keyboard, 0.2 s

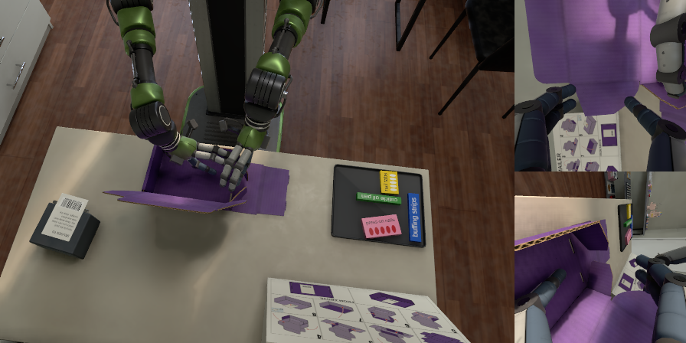R -79 950 416, 84 50 -22, 48 -86 -13, 100, tips 0 -59 146, 12 58 147, -12 58 147. L -39 847 333, -38 47 -80, 20 88 42, 69, tips 0 44 146, 12 -42 147, -12 -42 146. Base. Camera 1034, 2 92 39, 100 -2 0

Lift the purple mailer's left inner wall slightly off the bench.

R> f11 s1 L> a1 f1 s11 e2
